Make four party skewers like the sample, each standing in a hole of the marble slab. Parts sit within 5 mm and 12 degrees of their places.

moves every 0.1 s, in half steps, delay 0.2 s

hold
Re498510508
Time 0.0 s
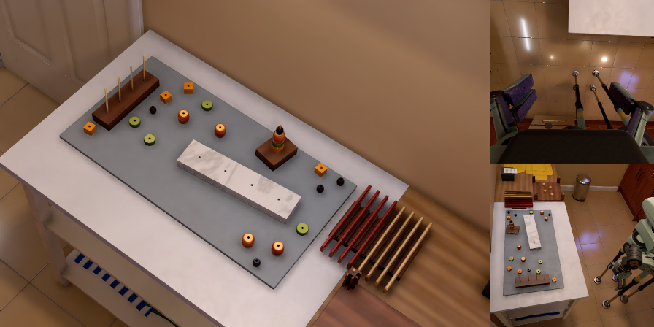C555 R352854506500600500583500444120e280823459

Re498524520
hold
Re500512510
hold
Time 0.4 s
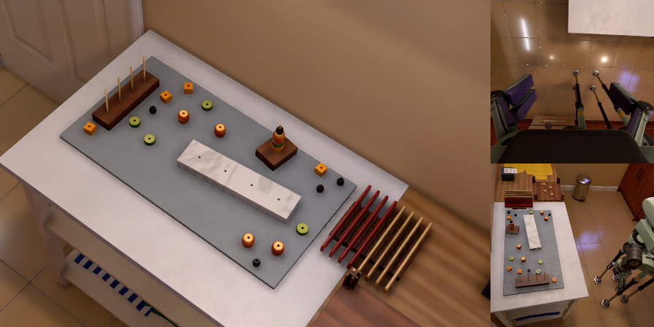C555 R352854506500600500583500444120e280826462

hold
hold
B502499500
B507495499
B515488498
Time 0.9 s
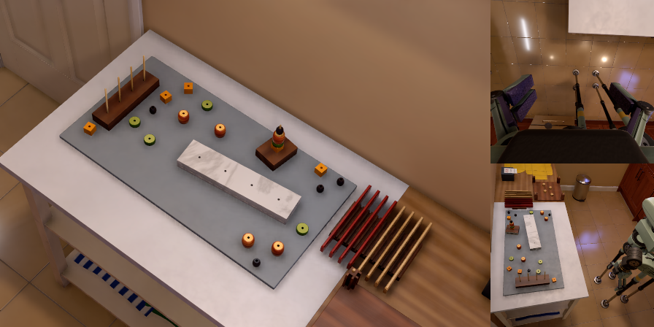C555 R352854506500600500583500444120e280827463

B524481498
B532475497
B539470496
B545465496
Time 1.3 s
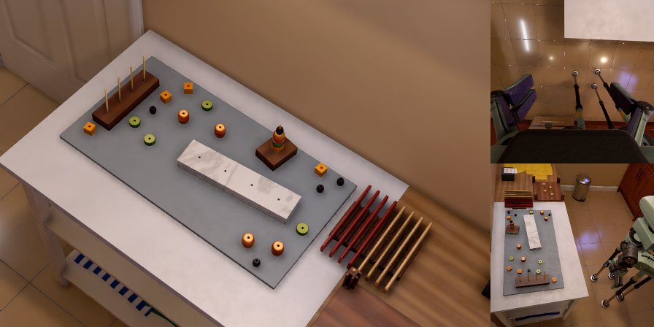C555 R361854509500600500582500443120e292827467

B549462496
B551460495
B552460495
B553459495
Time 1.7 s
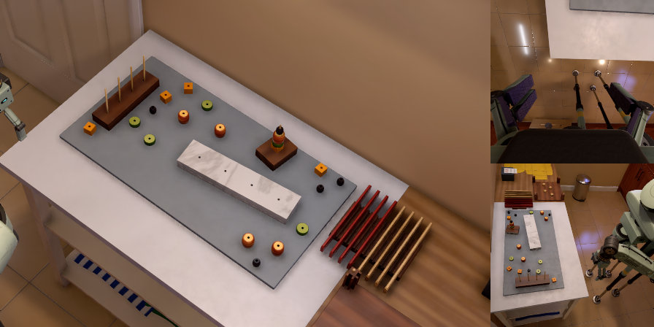C555 R387854516500600500582500442120e318827475

B551460495
B549462495
B544466496
B539470496
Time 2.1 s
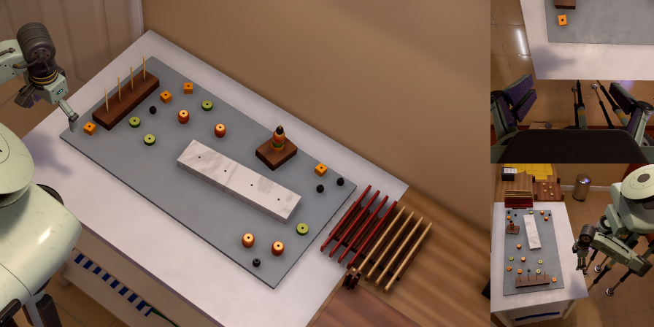C555 R416854524500600500581500441120e346827484

B533474497
B526480498
B517487499
B508494499
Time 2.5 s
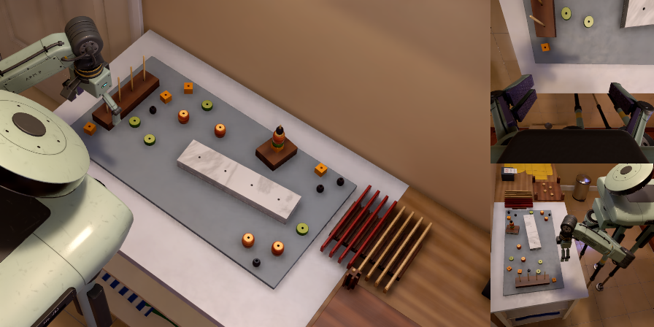C555 R437854529500600500580500440120e365827489

hold
hold
hold
hold
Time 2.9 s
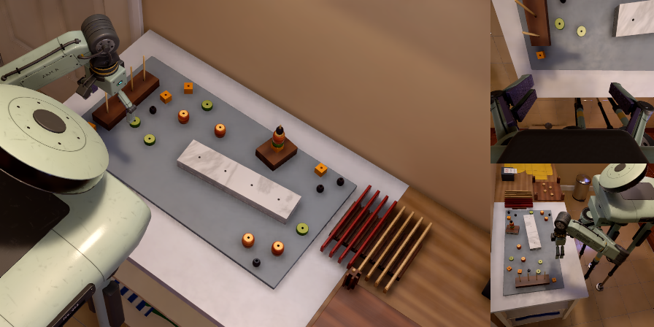C555 R441854530500600500580500440120e367827490

hold
hold
R498494510500496500500e503486495
R494492521500492500460e507478493
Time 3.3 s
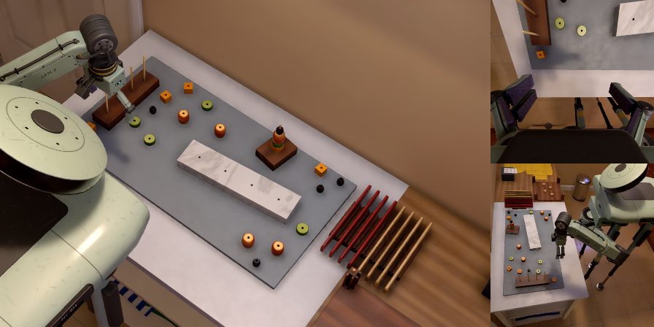C555 R441854530500600500580500440120e367827490

R490502541500488500460e506486499
R487516556500484500460
R482526568500478500460
R481530574502476500460
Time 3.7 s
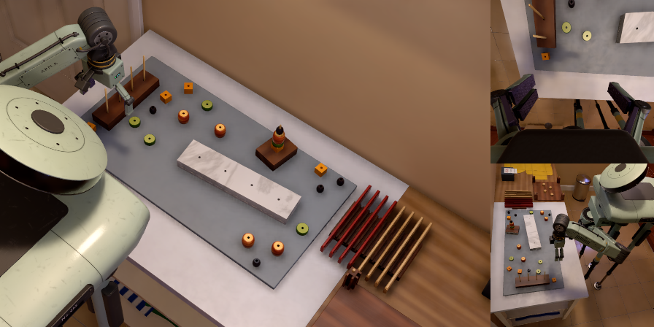C555 R439855539500600500585500447110e369824490

R480534578502476500460e510506522
R481532574502476500460
R483524566502478500460
R485518556502480500460
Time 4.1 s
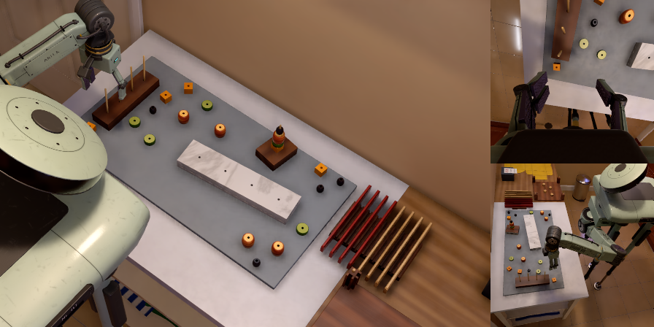C555 R434861554500600499593500463074e371826496

R489512543502486500460
R495504527502492500464
R497500514
hold
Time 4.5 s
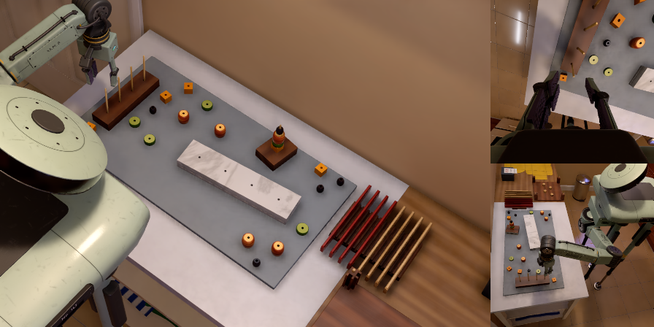C555 R432864564500600500596500473038e373827500

hold
hold
hold
hold
hold
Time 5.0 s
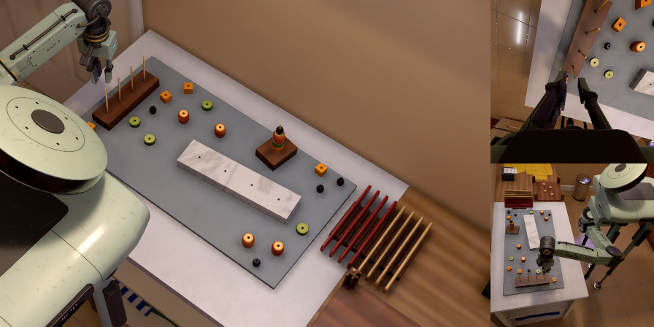C555 R432864564500600500596500474020e373827500

R502518498500498500500
R504534499e494510499
R504542499e494512499
R502544498e494518501
R500564500e489530502
